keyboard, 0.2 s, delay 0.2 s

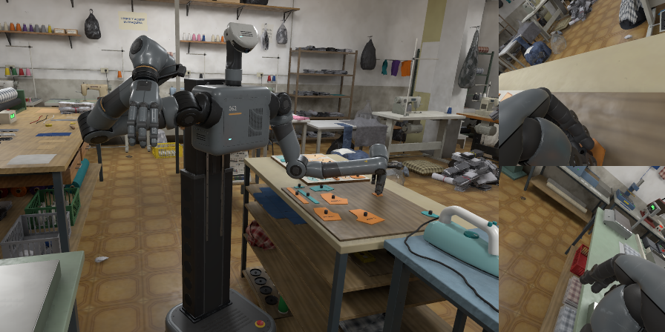R -231 184 870, 0 100 0, 13 0 -99, 96, tips 17 -13 122, 29 106 123, 6 107 125, -18 107 121. L 621 553 1580, 0 100 -1, -43 -1 -90, 6, tips 17 -35 124, 24 -56 125, 6 -57 125, -13 -41 67. Base. Camera 583, 1 28 96, 100 -4 0

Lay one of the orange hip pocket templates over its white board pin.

L> r6 x6 thumb 0 -3 -1 middle 0 1 -1 ring 0 0 -2
